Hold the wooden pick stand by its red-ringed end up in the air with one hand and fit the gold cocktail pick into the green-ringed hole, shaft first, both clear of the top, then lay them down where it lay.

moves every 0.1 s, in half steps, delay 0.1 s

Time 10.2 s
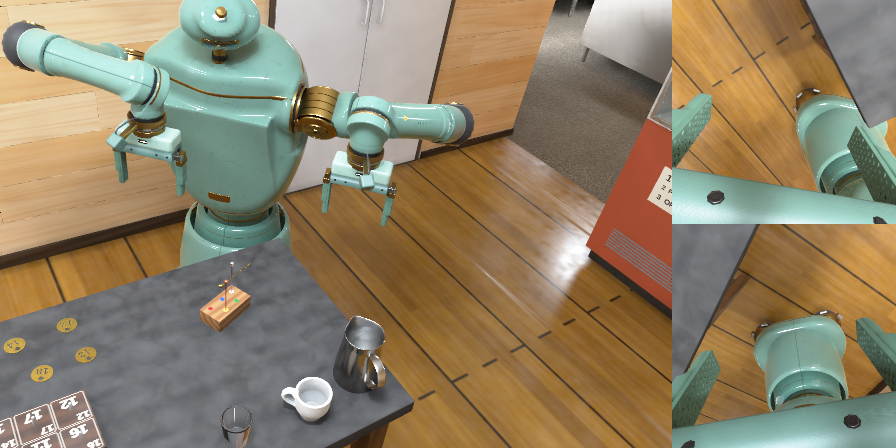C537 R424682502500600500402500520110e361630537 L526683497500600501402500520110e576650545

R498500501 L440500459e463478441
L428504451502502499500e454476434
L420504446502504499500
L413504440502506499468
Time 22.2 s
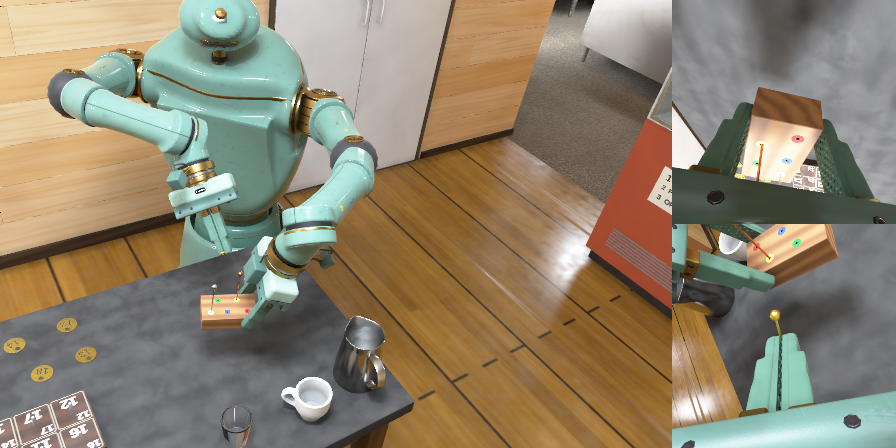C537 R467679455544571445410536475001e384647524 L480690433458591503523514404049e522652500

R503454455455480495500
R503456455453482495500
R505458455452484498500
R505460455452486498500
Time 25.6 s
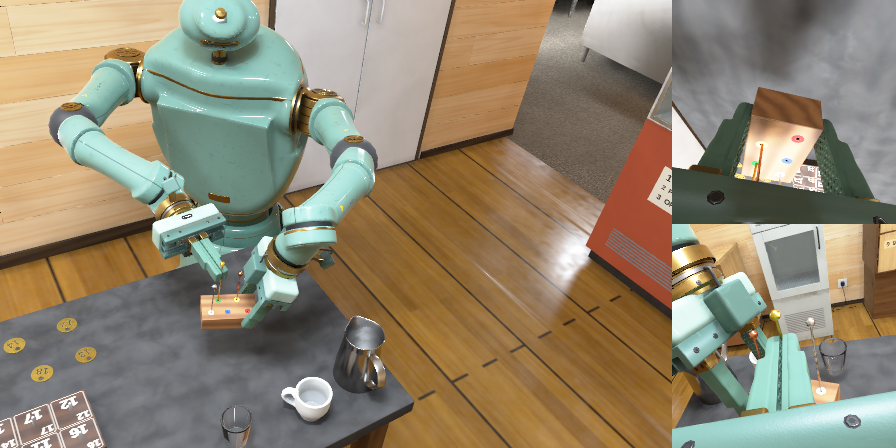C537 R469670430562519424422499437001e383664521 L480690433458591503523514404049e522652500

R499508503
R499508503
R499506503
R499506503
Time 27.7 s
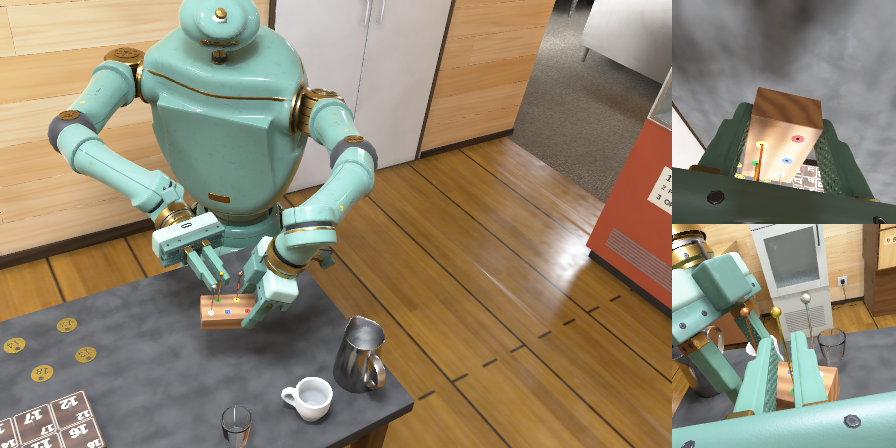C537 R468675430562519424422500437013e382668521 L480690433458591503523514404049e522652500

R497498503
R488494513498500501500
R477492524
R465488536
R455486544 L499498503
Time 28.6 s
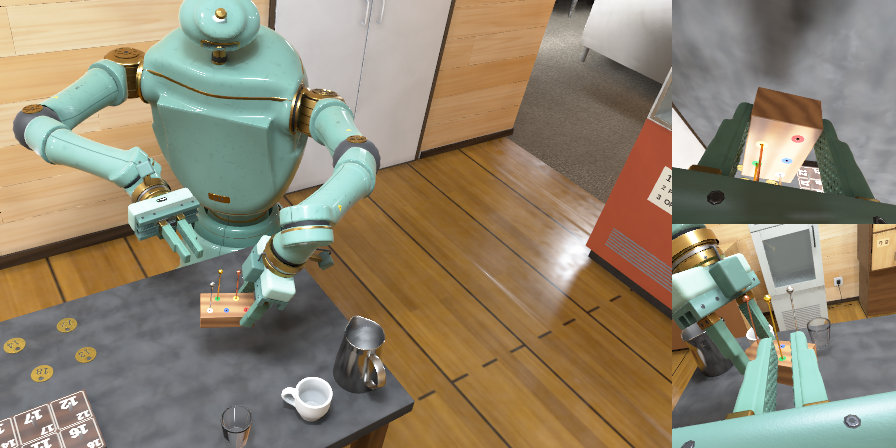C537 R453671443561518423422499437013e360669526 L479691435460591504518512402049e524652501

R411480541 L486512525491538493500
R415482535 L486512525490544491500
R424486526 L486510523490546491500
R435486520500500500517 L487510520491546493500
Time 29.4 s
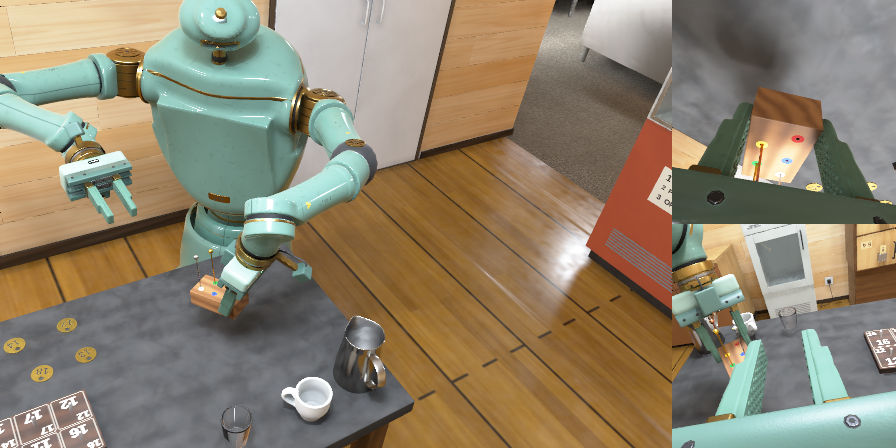C537 R422665456561518423422499437030e333663543 L473696444475596512455500411049e521654500

R501498502 L491510515496546495500
L490510513496546495500
L490510513498548496500
L490508513501548497500
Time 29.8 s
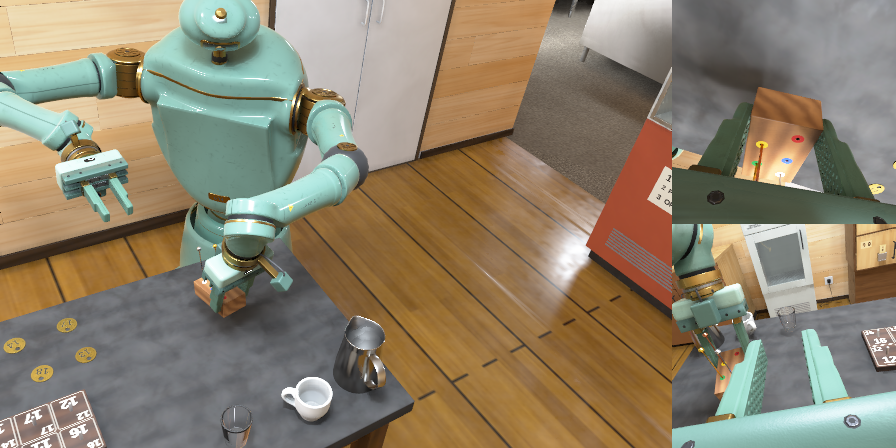C537 R421665457562518423422499437030e332663544 L471699447485598516426500432049e517656499

L492510512501548497500
L492510512501548497500
L492510512501546497500
L492510512504546498500
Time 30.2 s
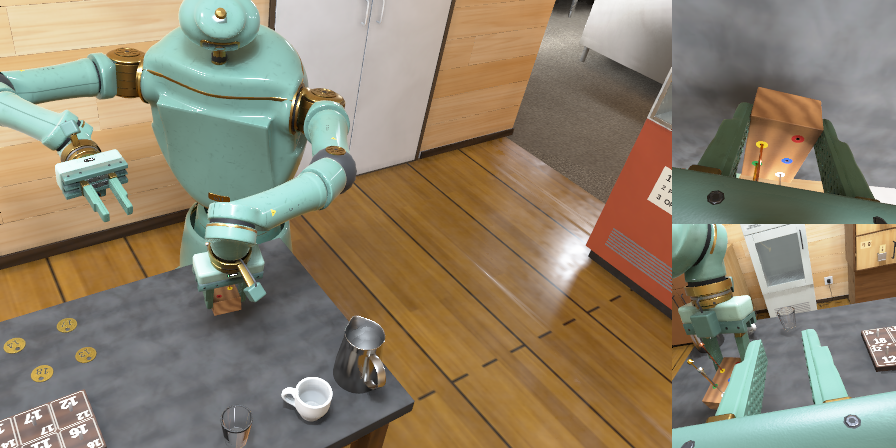C537 R421665457561518423422499437030e332663544 L469701449494598521407502464049e512658498

L494512511506548498500
L493514509506548498500
L493512509506546500500
L493514509509546501500
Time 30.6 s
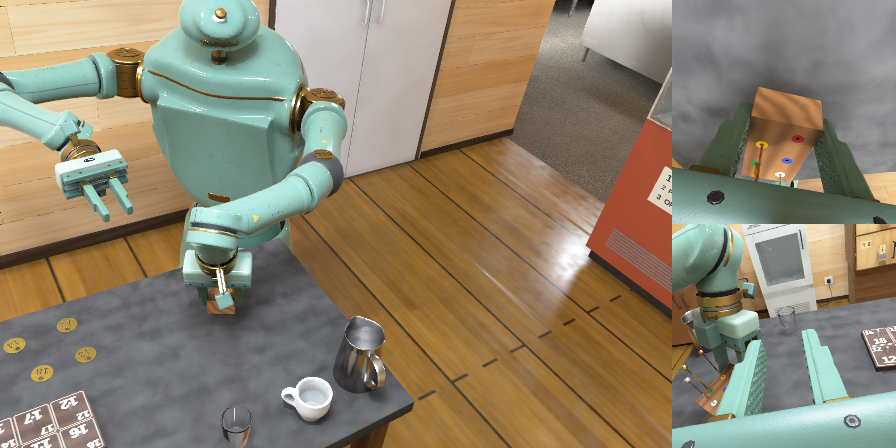C537 R421665457561518423422499437030e332663544 L468704451504597524400504500049e506661497

L493516509509546501500
L493516509509546501500
L494516507509540501500
L494518507509534501500
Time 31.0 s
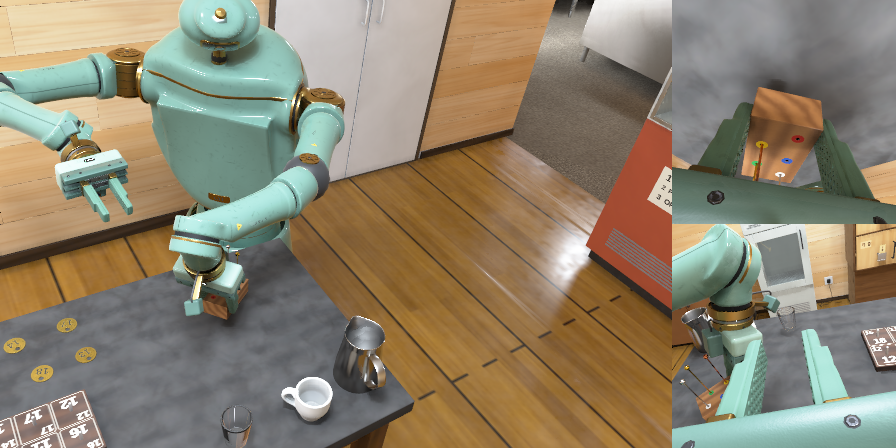C537 R421665457561518423422499437030e332663544 L466708453513595528406502535049e499663497

L494518507507524501500
L494520507503514501500
L495518504500506500500
L498516501
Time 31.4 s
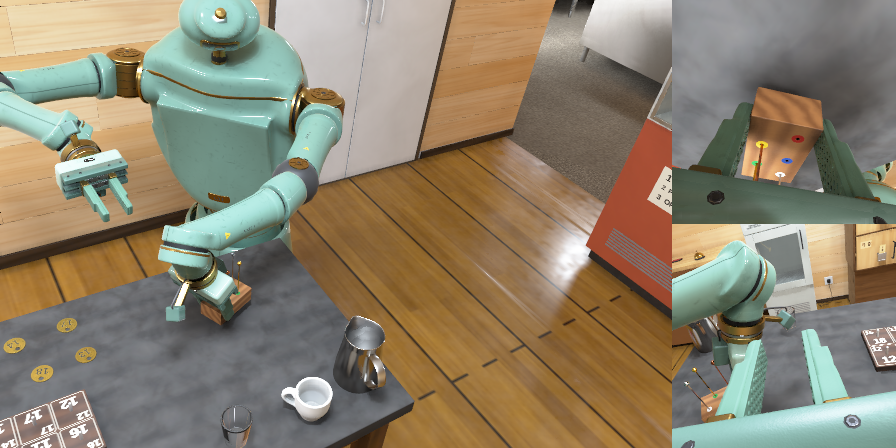C537 R421665457562518423422499437030e332663544 L465713454518594530415499553049e495667497

L499514503
L501510502
L501506502
L499504503
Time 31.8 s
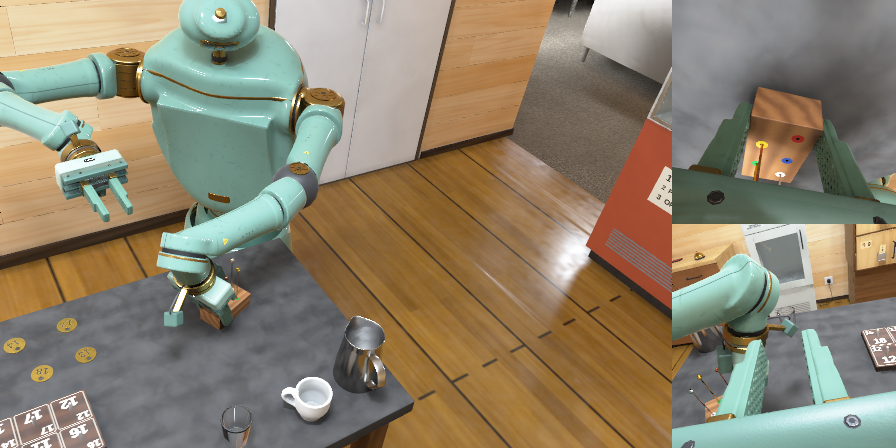C537 R421665457562518423422499437030e332663544 L465716454518594530415500553049e495669497

hold
hold
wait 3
L501496502
hold
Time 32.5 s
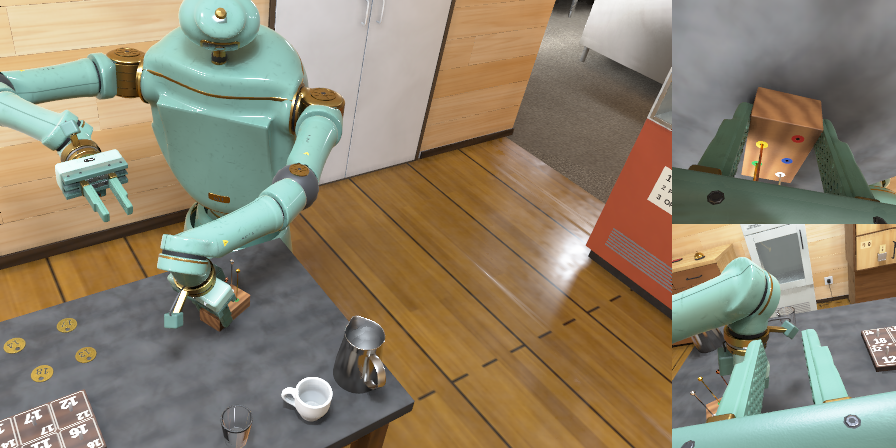C537 R421665457562518423422499437030e332663544 L464717454518594530415500553049e496670497

hold
L501498502
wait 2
L501500502
L501502502
hold
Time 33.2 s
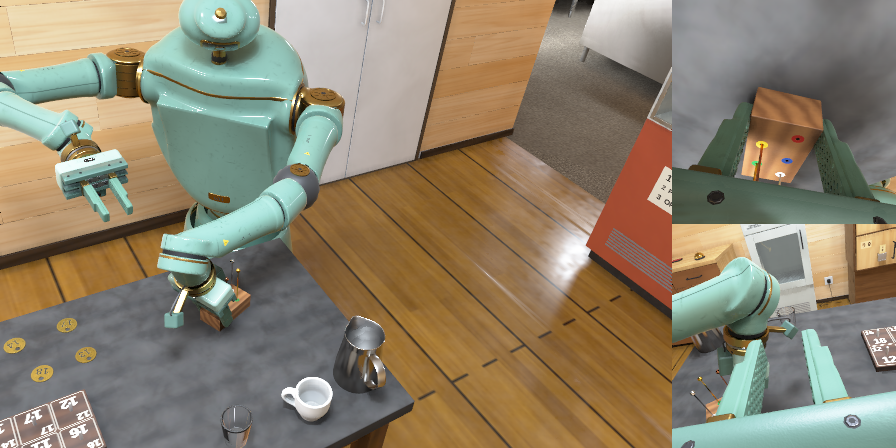C537 R421665457562518423422499437030e332663544 L465717454518594530415500553049e496670497

L501500502500500500529
hold
hold
hold
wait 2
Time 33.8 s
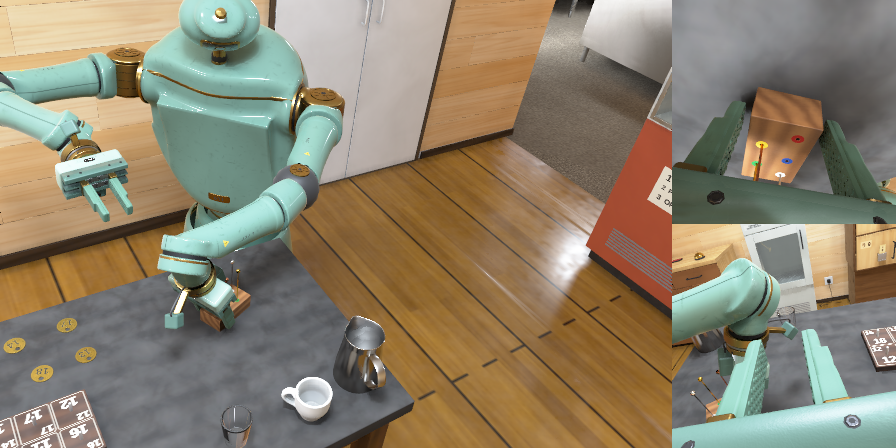C537 R421665457562518423422499437030e332663544 L465717454518594530415499553076e496670497

L500496500
L500480500
L501458502
L504438500498500501500
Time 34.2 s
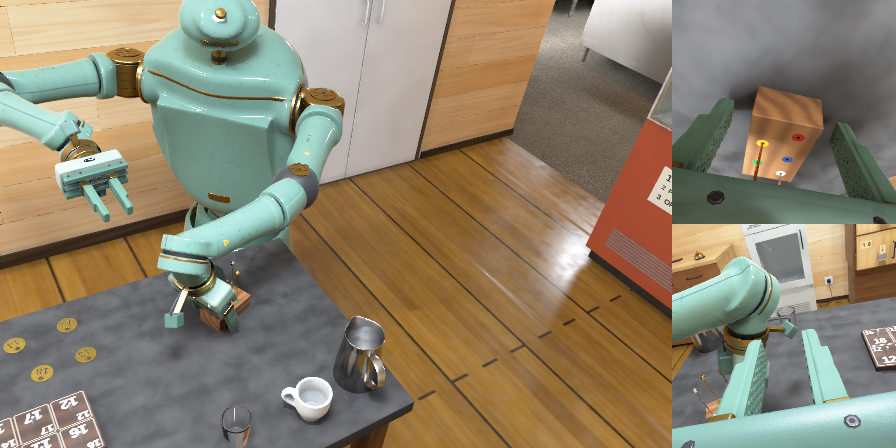C537 R421665457562518423422499437030e332663544 L465716454518594530415499553078e496669497

L507424497494500502500
L513412495490500506500
L519408494487500510500e544434508
L524416495485500510500e547436509
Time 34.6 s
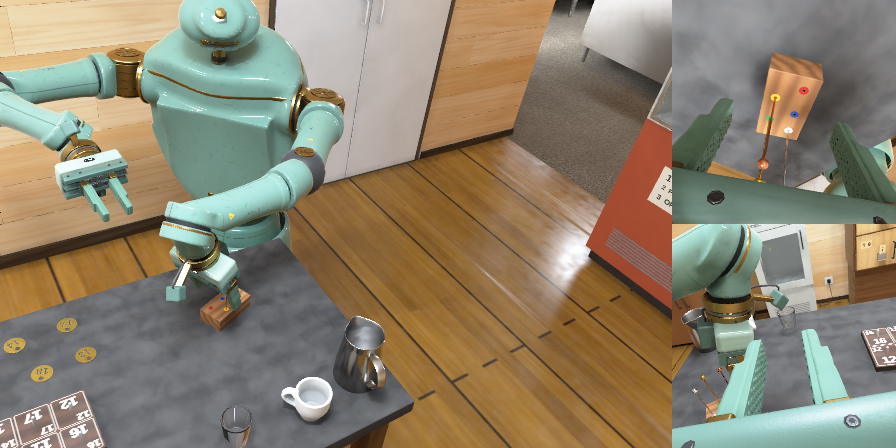C537 R421665457562518423422499437030e332663544 L466700453516595525415500553078e499659498

L526428494486500508500
L526444494490500506500
L524458495493500505500
L514476497
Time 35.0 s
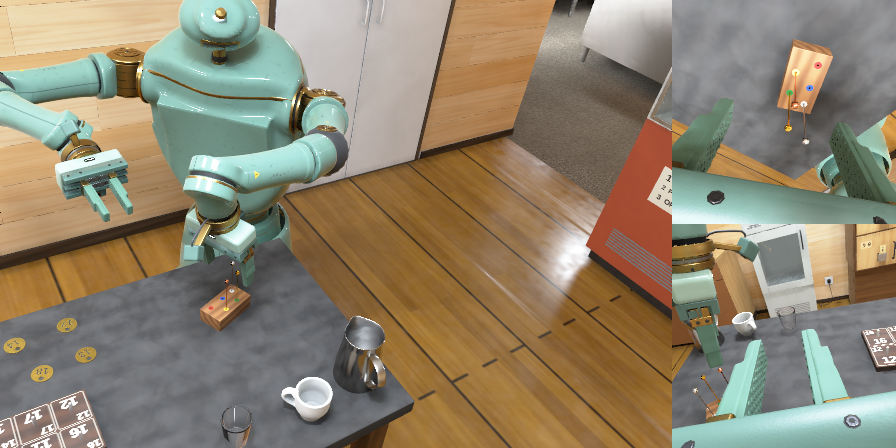C537 R421665457562518423422499437030e332663544 L471684452509598515415500553078e508648500

L504492500
hold
hold
hold
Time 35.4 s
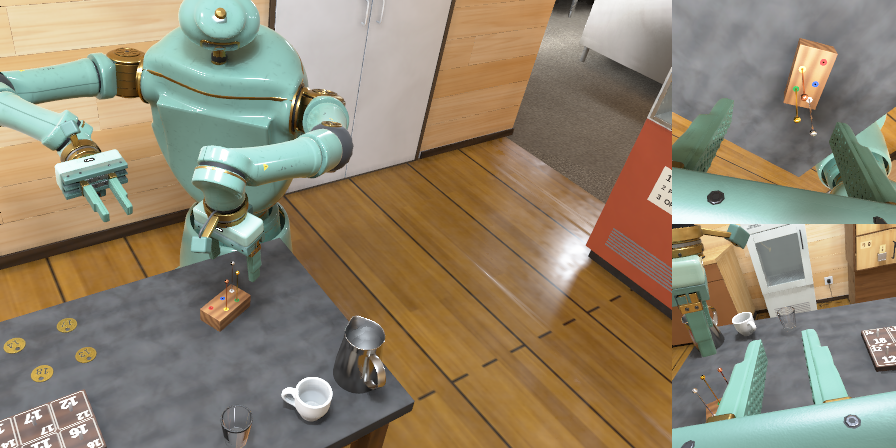C537 R421665457562518423422499437030e332663544 L473682451508599514415499553078e509646500

hold
hold
hold
hold
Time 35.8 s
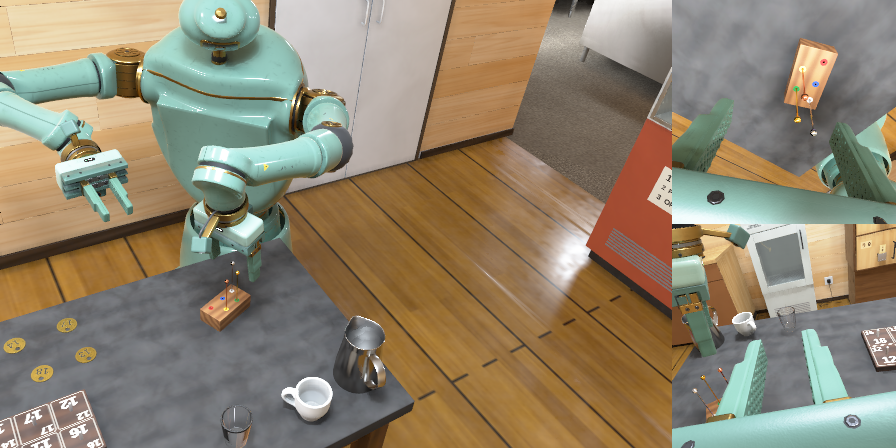C537 R421665457562518423422499437030e332663544 L473682451508599514415499553078e509646500

hold
hold
hold
hold
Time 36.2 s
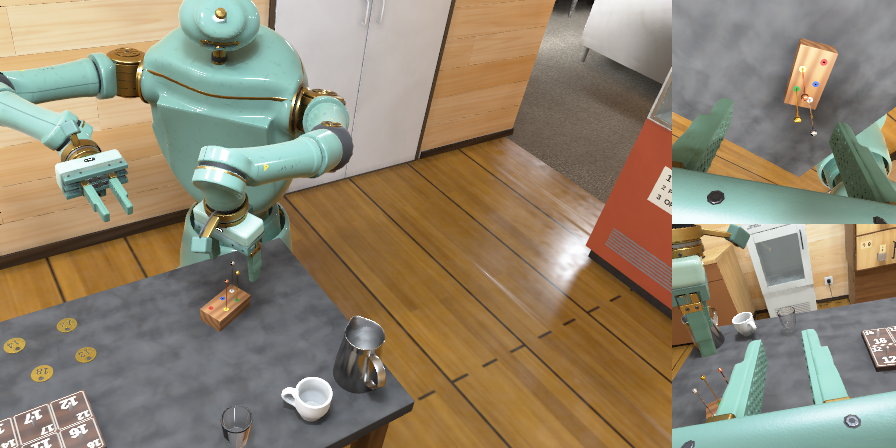C537 R421665457562518423422499437030e332663544 L473682451508599514415499553078e509646500

done
